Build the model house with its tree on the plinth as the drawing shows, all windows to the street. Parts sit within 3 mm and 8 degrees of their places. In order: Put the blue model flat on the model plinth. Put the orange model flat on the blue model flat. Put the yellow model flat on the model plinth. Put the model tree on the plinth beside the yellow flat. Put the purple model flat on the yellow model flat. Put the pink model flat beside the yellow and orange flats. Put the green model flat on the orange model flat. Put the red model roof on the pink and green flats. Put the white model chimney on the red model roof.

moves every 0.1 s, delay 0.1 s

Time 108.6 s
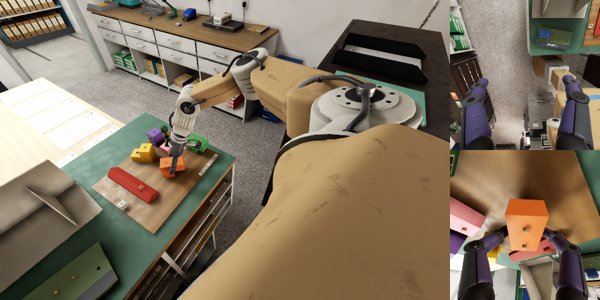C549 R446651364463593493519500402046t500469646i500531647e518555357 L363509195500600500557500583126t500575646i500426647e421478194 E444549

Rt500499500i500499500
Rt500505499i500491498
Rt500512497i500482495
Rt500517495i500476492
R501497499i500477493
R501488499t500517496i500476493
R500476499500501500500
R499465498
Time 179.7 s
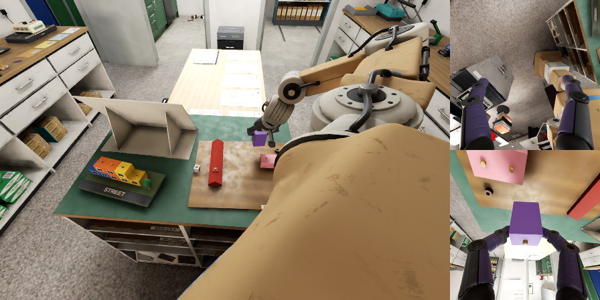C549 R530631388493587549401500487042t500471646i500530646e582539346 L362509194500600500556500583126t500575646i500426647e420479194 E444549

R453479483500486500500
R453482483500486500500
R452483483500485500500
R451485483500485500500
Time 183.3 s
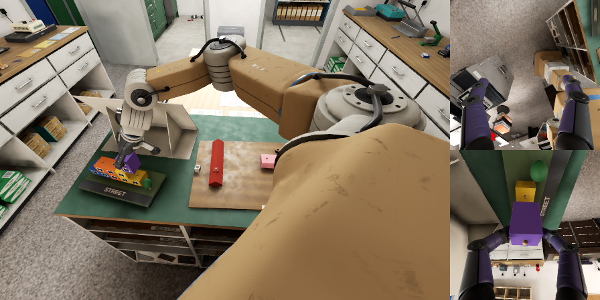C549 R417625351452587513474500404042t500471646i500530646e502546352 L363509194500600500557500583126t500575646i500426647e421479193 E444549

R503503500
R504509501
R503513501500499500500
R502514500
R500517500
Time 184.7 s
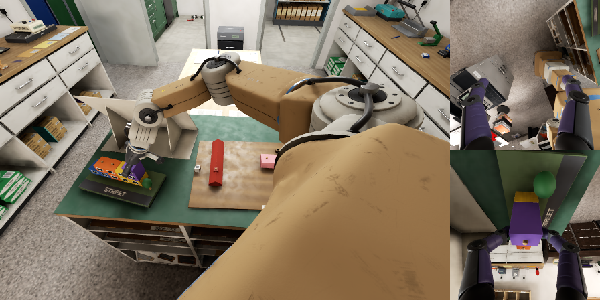C549 R417638352452587512475500403043t500471646i500530647e501554350 L363509194500600500557500582126t500575646i500426647e421479194 E444549

Rt500499500i500501500
R501496500t500497500i500503500
R501489499t500495500i500504500
R501481499t500483500i500515500
R501472500t500486500i500513500
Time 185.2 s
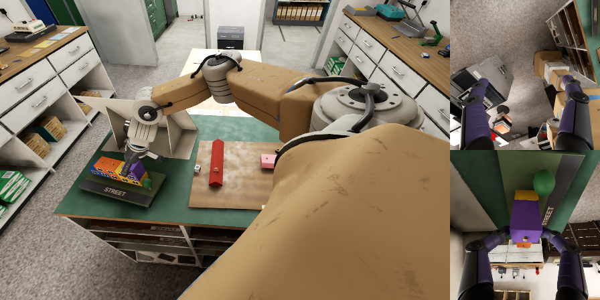C549 R417634352452587512475500403057t500463646i500537647e501552351 L363509194500600500557500583126t500575646i500426647e421478193 E444549

R501468499t500492500i500509500e499479503
R501470499i500502500e499482502
R501477499e497487500
R501487499e497493499
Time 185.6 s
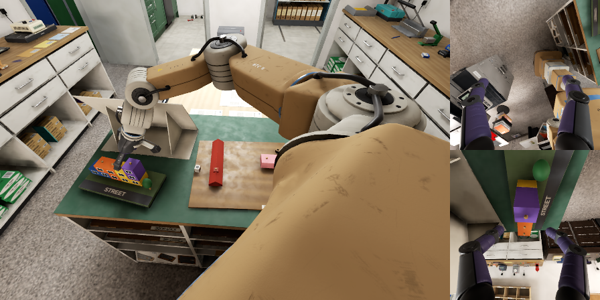C549 R417622352452587513474500403073t500455646i500545647e502544353 L363509194500600500557500582126t500575646i500426647e421479194 E444549

R501494499e496499498
hold
hold
hold
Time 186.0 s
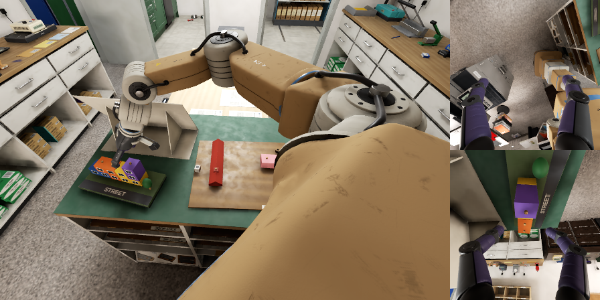C549 R417621352452587512474500403073t500455646i500545647e502544353 L363509194500600500557500583126t500575646i500426647e421479193 E444549

B503503497
B509507491
B515512485
B522518480
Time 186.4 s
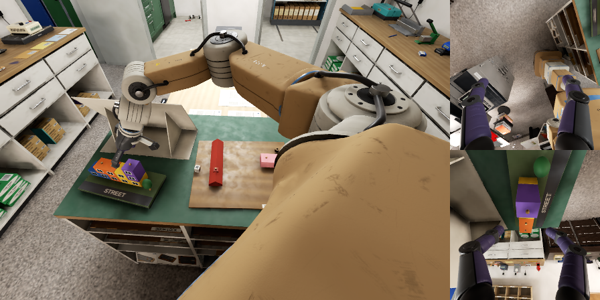C549 R416621352452587512475500403073t500455646i500545647e500544353 L362509194500600500556500583126t500575646i500426647e419479194 E444549

B527522475
B532526470
B536528467
B539530464
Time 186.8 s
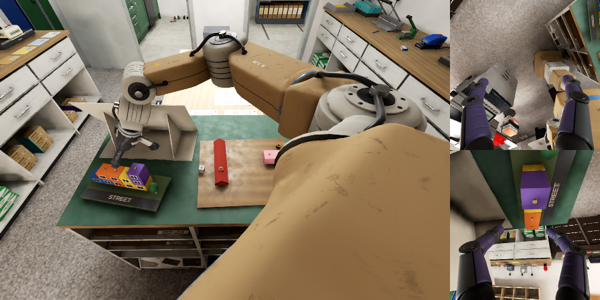C549 R416621352452587512475500403073t500455646i500545647e501544353 L362509194500600500557500583126t500575646i500426647e420479194 E444549

B540532463
B540532462
B541532461
B540531463
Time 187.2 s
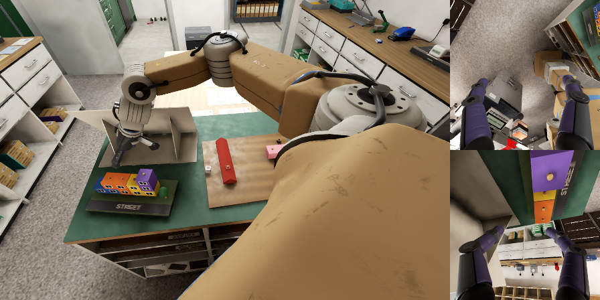C549 R416621352452587512474500403073t500455646i500545647e502544353 L363509194500600500557500583126t500575646i500426647e421479194 E444549

B536528467
B532526470
B527522475
B522518480
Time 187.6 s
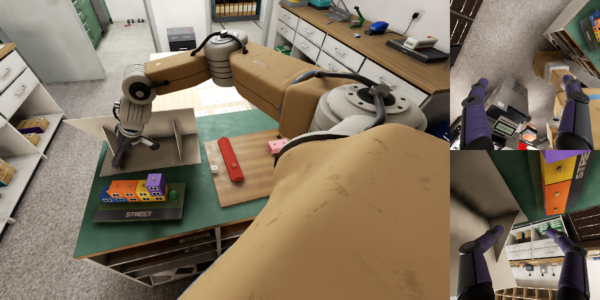C549 R417621352452587512475500403073t500455646i500545647e503544353 L363509194500600500557500582126t500575646i500426647e423478193 E444549

B516513485
B509508491
hold
hold
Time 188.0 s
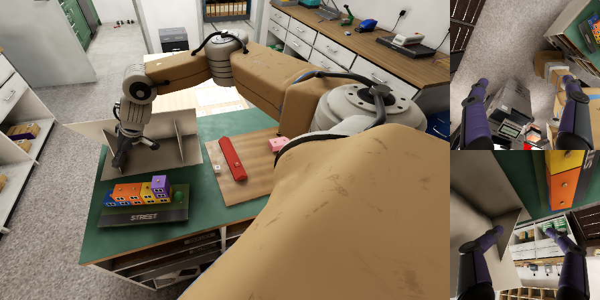C549 R417621352452587512475500403073t500455646i500545647e503543353 L363509194500600500557500582126t500575646i500426647e423478193 E444549

hold
hold
hold
hold
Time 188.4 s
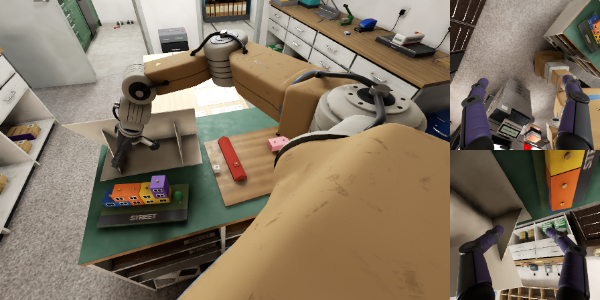C549 R416621352452587512475500403073t500455646i500545647e502544353 L363509194500600500556500583126t500575646i500426647e421479194 E444549

hold
hold
hold
hold
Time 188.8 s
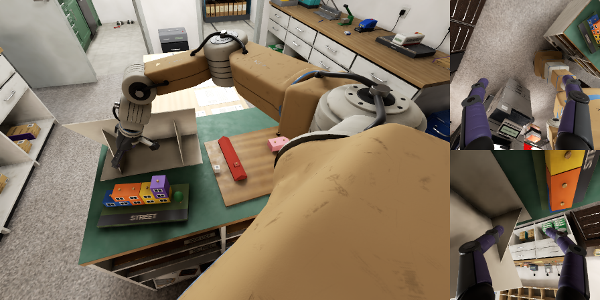C549 R417621352452587512475500403073t500455646i500545647e502544353 L363509194500600500557500583126t500575646i500426647e421478193 E444549

R514501507500504500500
R528503516500508500500
R539503522500511500500
R545503524500513500500
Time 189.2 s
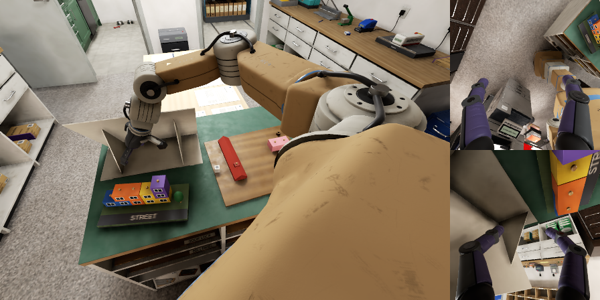C549 R427623358454587518465500406073t500455646i500545647e511544357 L363509194500600500557500583126t500575646i500426647e421479193 E444549

R547503524500515500500
R547503524500517500500
R545503523500517500500
R546503522500518500500e530499505
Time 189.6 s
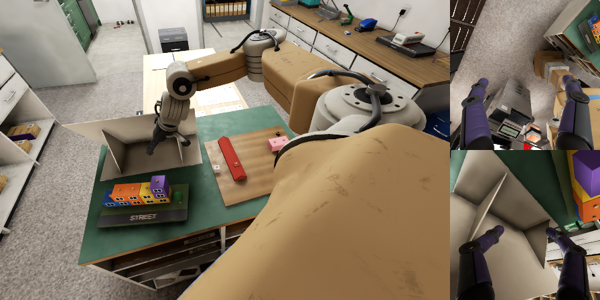C549 R446624369459587528443500418073t500455646i500545647e526545361 L363509194500600500556500583126t500575646i500426647e421479193 E444549

R546502520500519500500e527495504
R543501518500518500500e524497502
R543501518500518499500
R542501518500518499500
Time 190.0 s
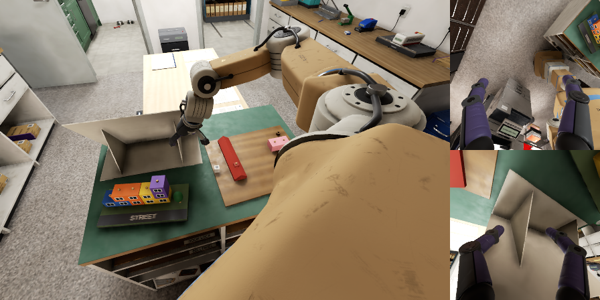C549 R466626378468587538423499436073t500455646i500545647e538544362 L363509194500600500556500583126t500575646i500426647e421479193 E444549

R540501516500519500500
R539501515500519500500
R539501515500519499500
R538500514500519499500
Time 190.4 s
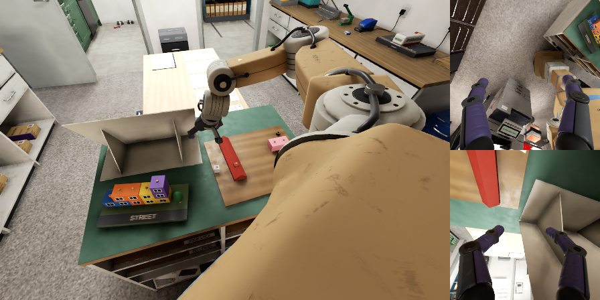C549 R483627386479587545408499460073t500455646i500545647e547544361 L363509194500600500557500583126t500575646i500426647e420479193 E444549

R536500513501518500500
R536501512501518500500
R535501511500518499500
R535501511500519499500
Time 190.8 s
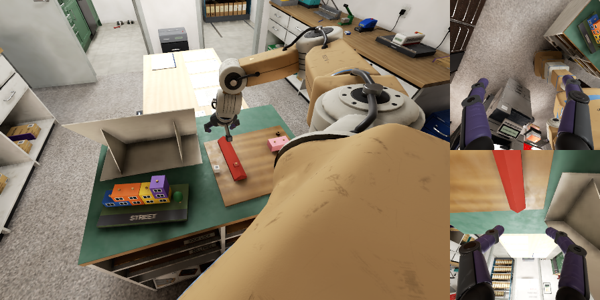C549 R499628392492587549401499486073t500455646i500545647e553544360 L363509194500600500557500583126t500575646i500426647e420479193 E444549

R534501511500519499500
R534501510500519500500
R533501509500518500500
R533502509500518499500
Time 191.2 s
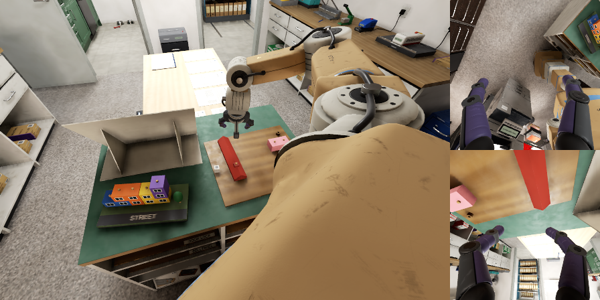C549 R514629396506587549401499514073t500455646i500545647e557544359 L363509194500600500557500582126t500575646i500426647e420479193 E444549

R532502509501519499500
R531502508501519500500
R530502507500518500500
R531502506500519500500
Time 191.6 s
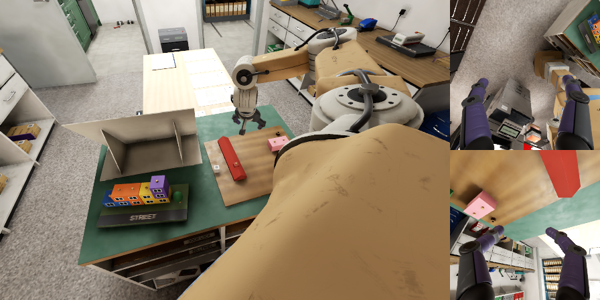C549 R528631401520587545409500541073t500455646i500545647e559544358 L363509194500600500557500583126t500575646i500426647e420479193 E444549

R529503506500519500500
R528504505500518500500
R528504505500518499500
R527504504500518499500
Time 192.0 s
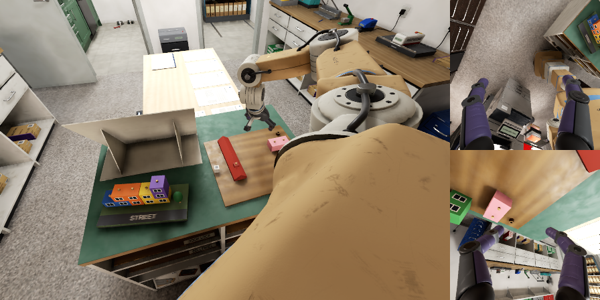C549 R540633403531587538423500564073t500455646i500545647e559545358 L363509194500600500557500583126t500575646i500426647e420479193 E444549

R526506502501519500500e494501502
R526507501501518500500e493501502
R523507500500518500500
R522509498500518500500
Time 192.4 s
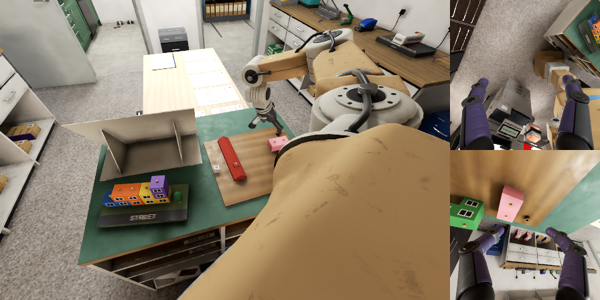C549 R551637404541587528444500583073t500455646i500545647e557546358 L362509194500600500557500582126t500575646i500426647e420479193 E444549

R520512496500518500500
R517513494500517500500
R513514491500515500500
R508513491500512500500
